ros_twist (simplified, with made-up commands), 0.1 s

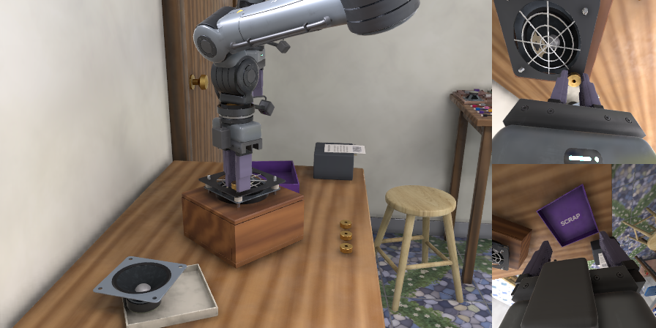R 548 -58 244, 0 0 -100, 0 -100 0, 94. L 476 344 159, 0 0 -100, -79 61 0, 25. Base. Camera 219 1211 508, 25 -91 -33, -97 -26 -2

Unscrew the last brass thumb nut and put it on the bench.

right_twist: {linear: {x: 0.000, y: 0.000, z: 0.000}, angular: {x: 0.00, y: 0.00, z: 0.00}}
right_gripper: {position: 0.094}
left_twist: {linear: {x: 0.000, y: 0.000, z: 0.000}, angular: {x: 0.00, y: 0.00, z: 0.00}}
left_gripper: {position: 0.000}
cmd_vel: {linear: {x: 0.000, y: 0.000}, angular: {z: 0.00}}
